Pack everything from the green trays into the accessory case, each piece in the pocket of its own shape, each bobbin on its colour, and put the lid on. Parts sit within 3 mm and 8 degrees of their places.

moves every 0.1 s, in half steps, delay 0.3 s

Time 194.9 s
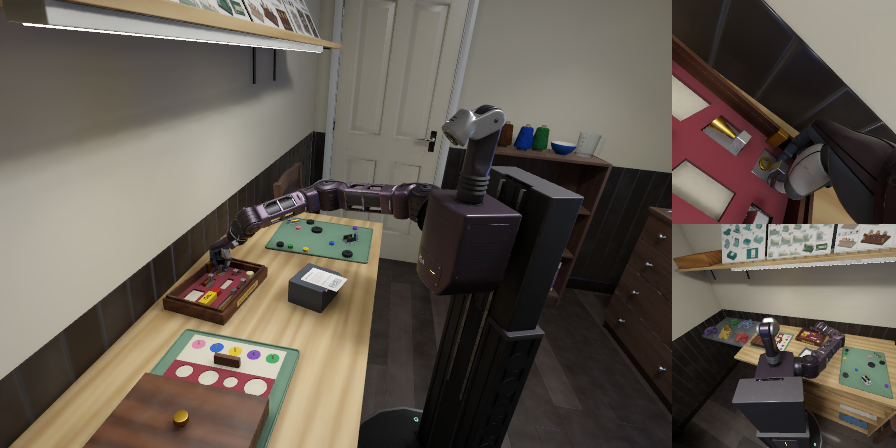C524 R422665507500600499405501532007t514525604i513552605m506538553r492536547l482535543e504607532

R504470499500502500500i499501500m500500505r500499506l500498505
R506450508500506500500t499497500i499503500m500500503l500500503
R515434530500512500500m500500502
R526432560500518500500r500500502l500500501
R536448586500520500500m500500502l500500501
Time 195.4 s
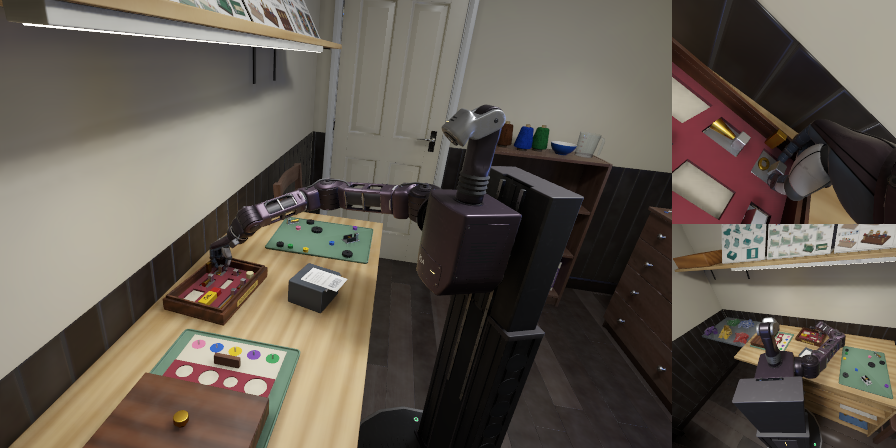C524 R423663507500600499405500532008t513525604i513554605m506536558r492535551l482534546e504606533

R540470600500520500500e543480561
R544488606501518498500m500500502r500499501l501499502e549484561
R544496608501518498500
R546498608500518500500m499500502
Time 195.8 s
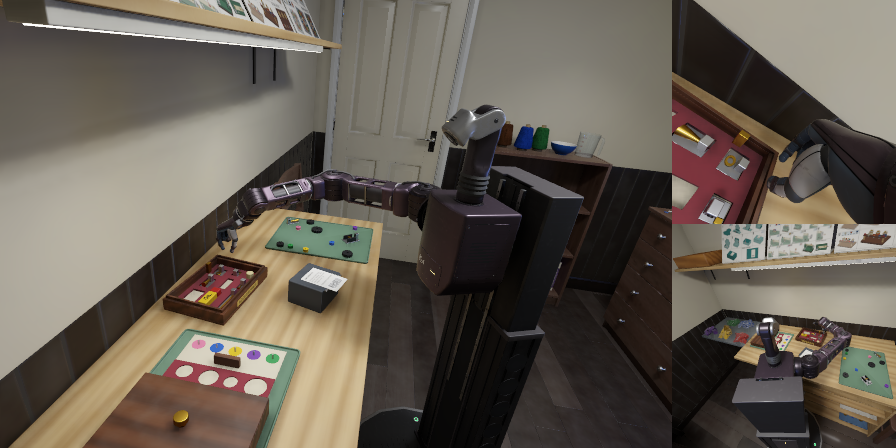C524 R427651518500600499409500542011t513522604i513557605m506536560r492534554l482534548e508601541

R546498608500518500500
R544498608500516500500
R544498608502516501500
R544498608502516501500
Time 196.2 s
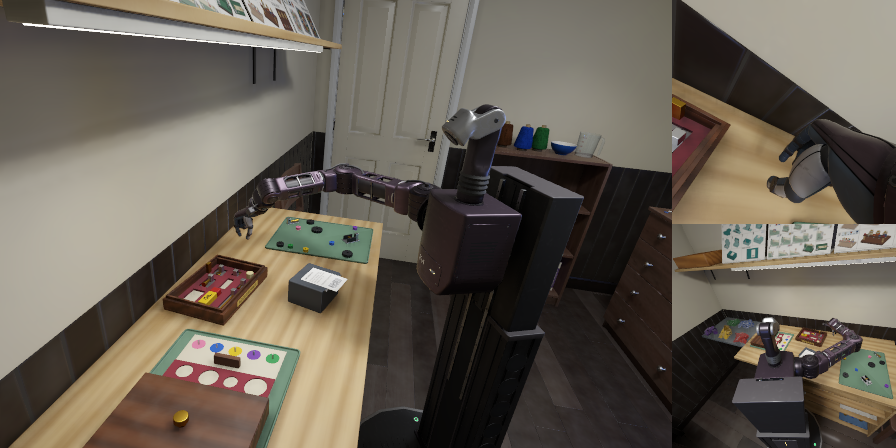C524 R435650539500600499415501553012t513522604i512557605m506536562r492533555l482533550e519599553

R544498608500518500500
R544498608501518498500
R544500606501518498500
R544498608502516501500
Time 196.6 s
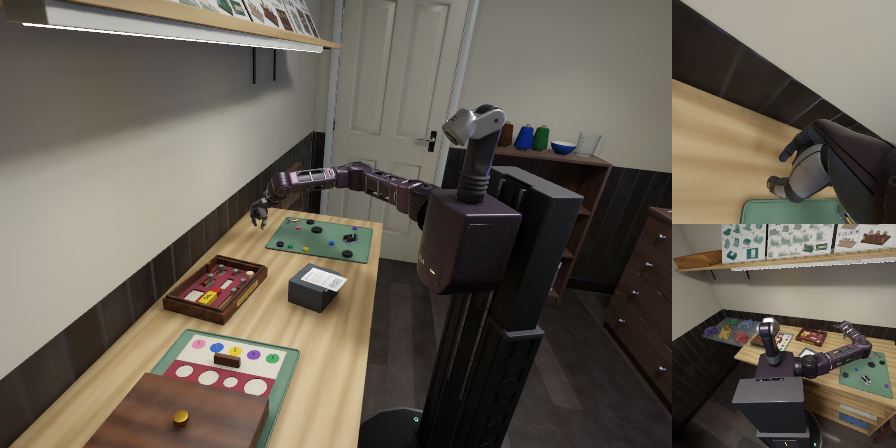C524 R444650561500600499421500562012t513522604i513557605m505536562r492533555l482533550e529598561

R546498608502516501500
R544500608502518501500
R542502607500518500500
R541508603500518500500
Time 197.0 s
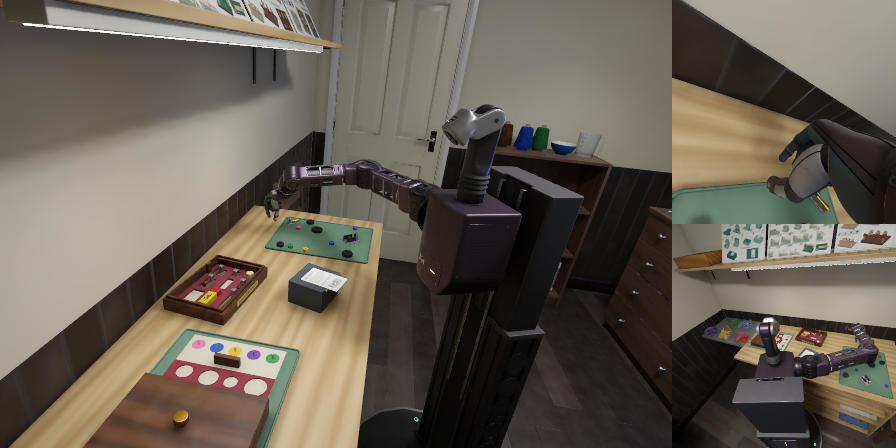C524 R452650582500600499429501571012t513522604i513557605m505536562r492533555l482533550e537597565

R537516591502518501500
R526526561502514501500
R514532528
R504524506
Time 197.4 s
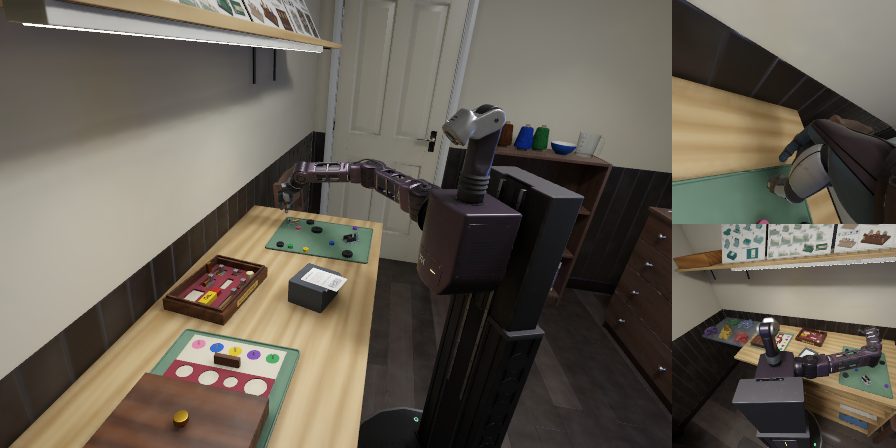C524 R461651604500600499438501579012t513522604i513557605m505536562r492533555l482533550e540597567

R503512499
R501504498
R501502496
R501502496
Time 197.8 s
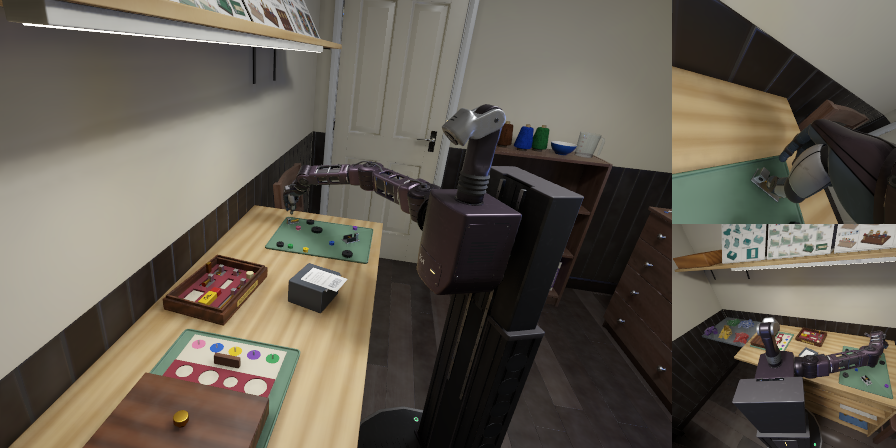C524 R464656613500600499443500582012t513522604i513557605m505536562r492533555l482533550e539599566

hold
R501498498
hold
hold
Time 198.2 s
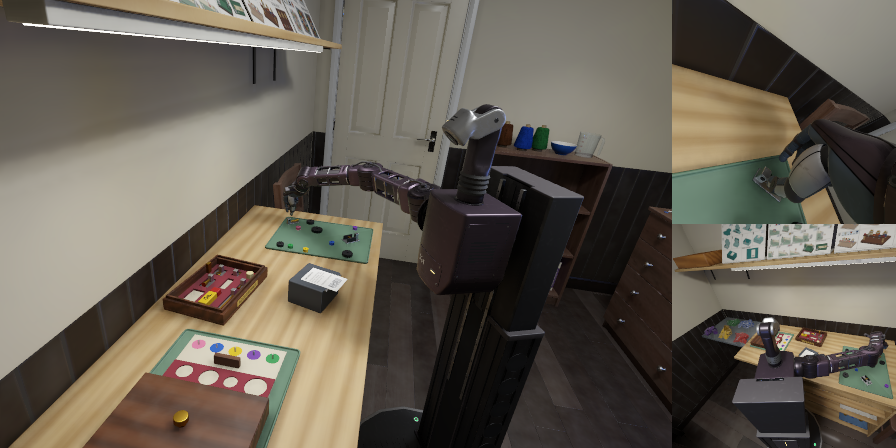C524 R464657612500600500443500582012t513522604i513557605m505536562r492533555l482533550e539599566

R501516498
R501534498500502500500t500503500i500497500
R501542498i500496499m500501499l500500499
R501536498i500497500m500501500l500501500
R501522496t500502500i500497500
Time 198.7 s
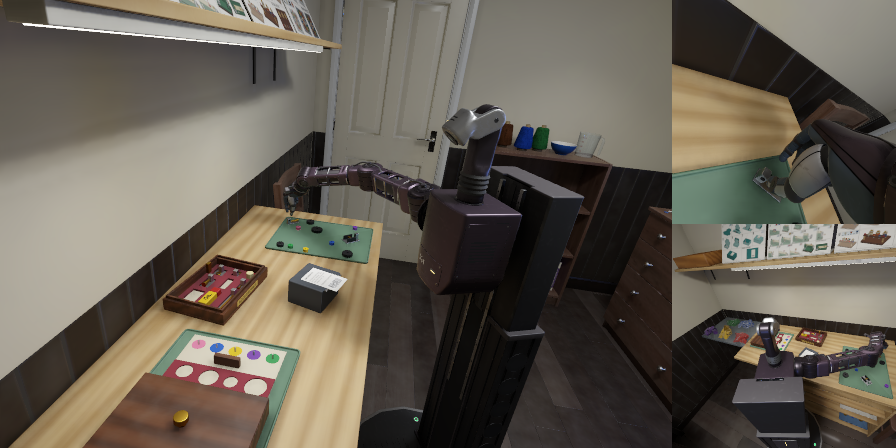C524 R464658613500600500443500582012t513522604i513557605m505536562r492533555l482533550e538599566

Rt500500501i500499501m500500501
Rt500503499i501497499
Rt500503500i501496500l500499500
Rt499504500i500495500
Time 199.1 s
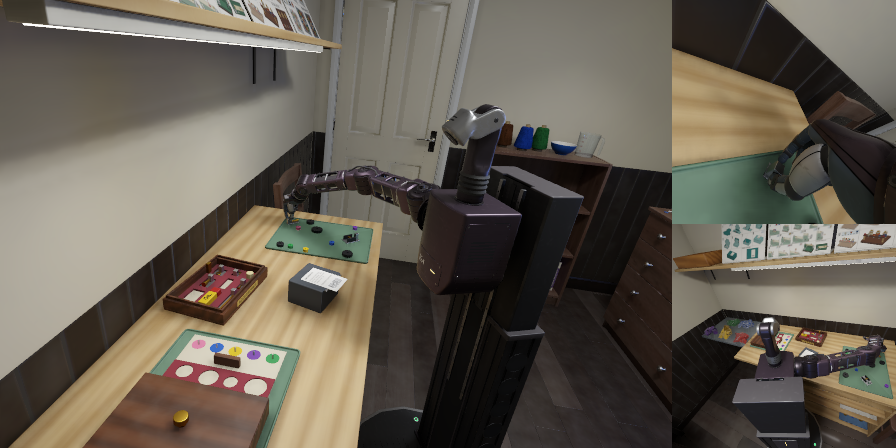C524 R464665613500600499444500583008t513525604i513554605m505537562r492533555l482533550e536602564

Rt500503501i500497501
Rt500501499i500499499
Rt501506497i501494497m500500498r500501499l500501499
Rt501510496i501490496m500500497r500500497l501500498
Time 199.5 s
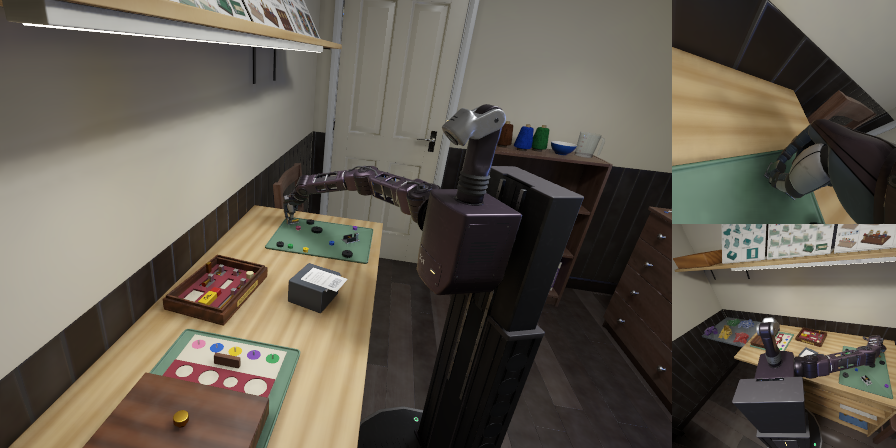C524 R464665613500600500444500583004t513527604i513551606m505537563r492533555l482533550e536602564

R501494498
R501476496502498501500t501510497m500500497l501500498
R499454489502496501500i502490497r500500498l500500498
R493436464504490501500m500500497r500500498
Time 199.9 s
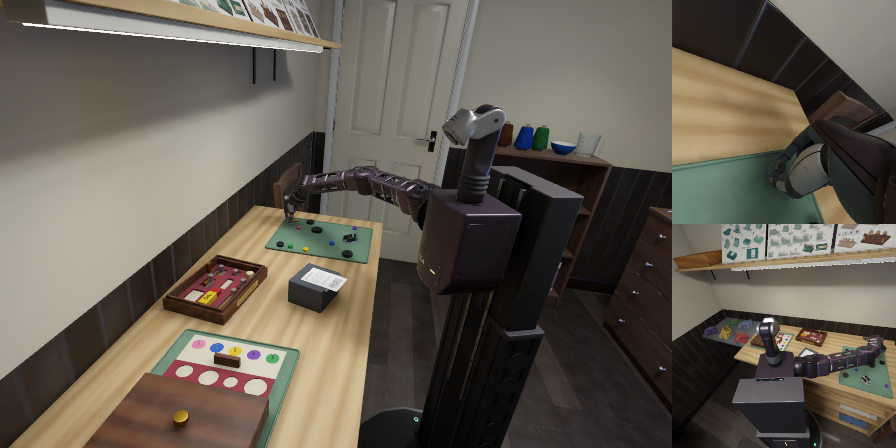C524 R464665613500600500444500583002t513528604i513550605m505537561r492534553l482533549e536602564

R486432436506484502500t501510497r500500498l500500498
R480448409508482503500
R475470394506482502500m500500498r500500498l500501498
R472488385506484502500
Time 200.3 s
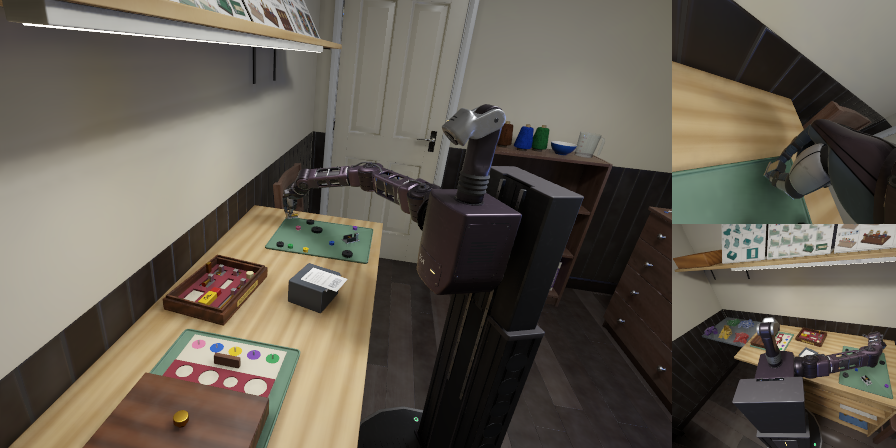C524 R463656609499600502440498580002t513528604i514549605m505537558r492533551l482533547e539599566

R472496385506484502500
R472500383506484502500m500500498r499501499l500501498
R472500385504484501500
R472500385504486501500e465500486
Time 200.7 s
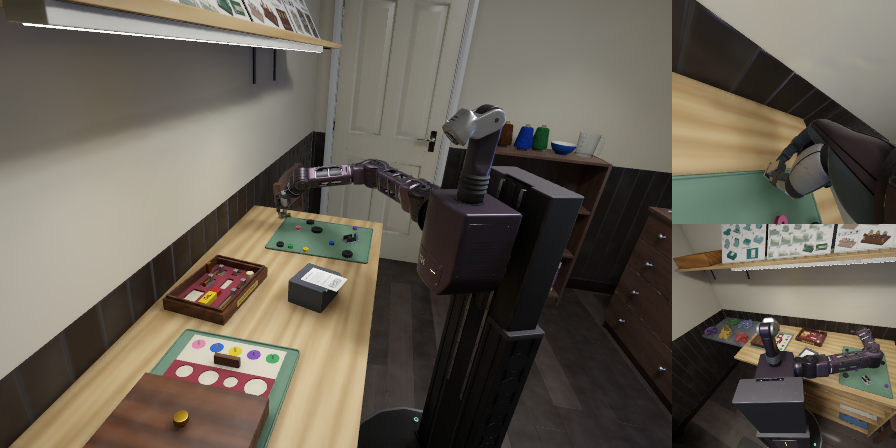C524 R458651589497600506431493572002t513528604i514549605m505537556r492533549l482534545e543597568

R472500385504486501500m500501498r500501499l500501499e458498481
R472498385506484502500
R473500387506484502500
R473500387506486502500
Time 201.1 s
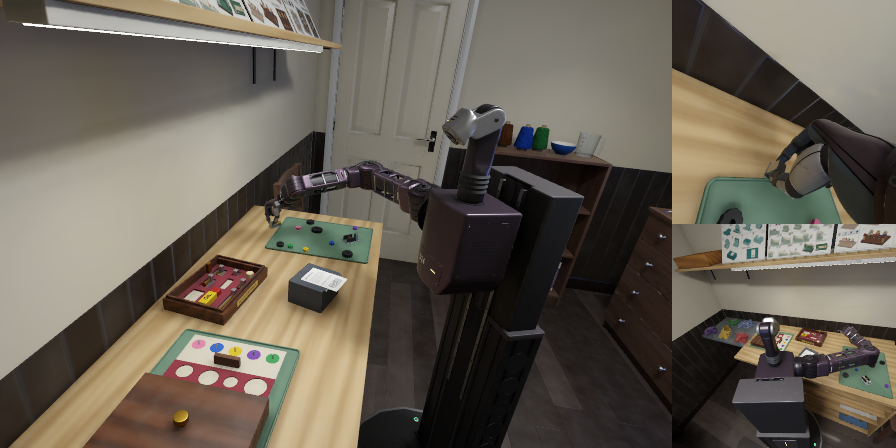C524 R452651566495599509424490565002t513528604i514549605m505537554r491534548l482535543e538598566

R473500387504486501500
R473498385504484501500r500501499
R473498387506484502500
R473498385506486502500e440502446
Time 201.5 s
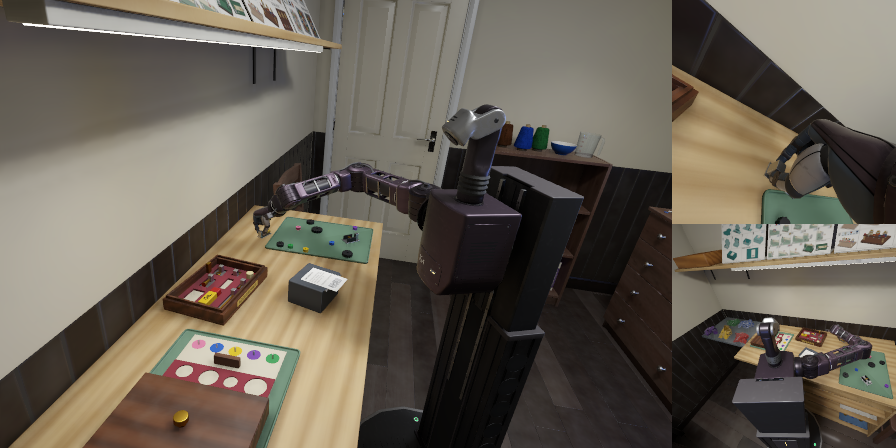C524 R446651544493599513418487556003t513528604i514549605m505538552r492535547l482535543e529599560

R472500385506486502500e438490439
R473498385506484502500e438478433
R473500385506484502500e440466427
R473500385506484502500e441462419
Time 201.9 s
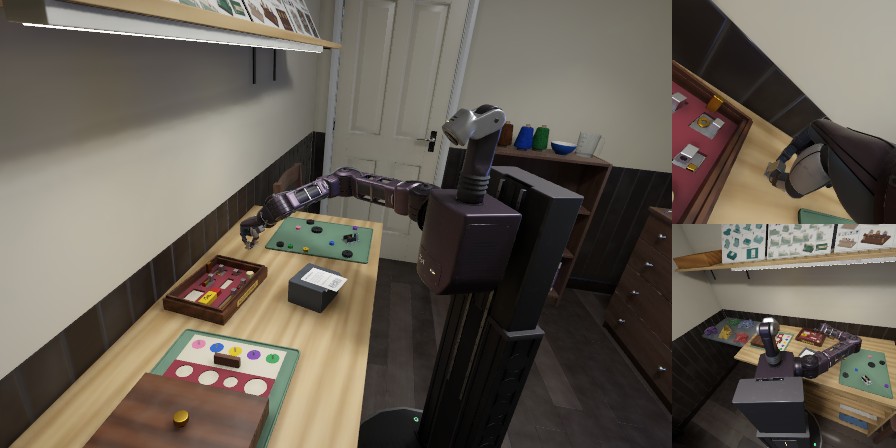C524 R440651522490598515413484547003t513528604i514549605m505538552r492536547l482535542e517601551

R474504390506484502500
R476516397506484502500
R481532411506484502500e464500425
R488538441503488503500e477500444
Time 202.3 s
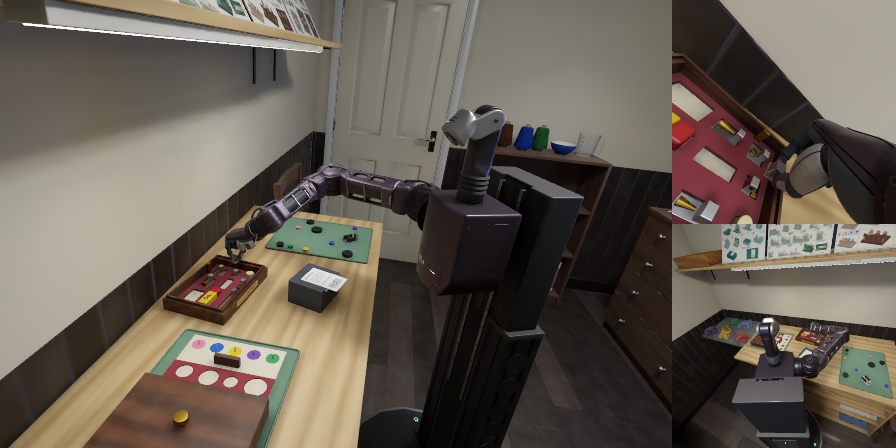C524 R434651500487598518409481537003t513529604i514549605m505538552r492536547l482535542e505595536

R496534473
R502526494
R502514501
R503504499
